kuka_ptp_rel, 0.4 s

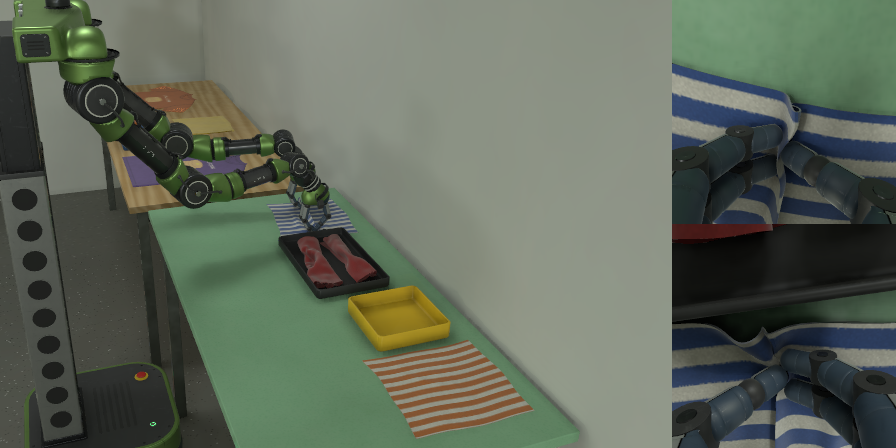R joints -13 33 63 -12 -58 -162, 719 -92 14, 0 0 -100, -100 4 0, 0, tips 0 -7 142, 12 6 144, -12 7 144. L joints -11 38 55 -8 -56 -168, 741 106 14, -3 1 -100, 100 -1 -3, 0, tips 0 7 142, 12 -10 144, -12 -9 144. Torso joints 637. Base. Camera -16 -2047 1014, 35 84 -43, 93 -37 3

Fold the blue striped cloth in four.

R: PTP_REL {A1 -0.01, A2 -0.07, A3 0.71, A4 0.07, A5 -0.61, A6 -0.14}
R: GRIP(0.3)
L: PTP_REL {A1 -0.06, A2 -0.23, A3 1.23, A4 0.05, A5 -0.98, A6 -0.09}
L: SET_thumb({thumb_x 0.0, thumb_y -6.3, thumb_z -2.7})
L: SET_index({index_x 0.0, index_y 5.0, index_z -1.3})
L: SET_middle({middle_x 0.0, middle_y 5.0, middle_z -1.1})
SET_torso({t1 1.1})
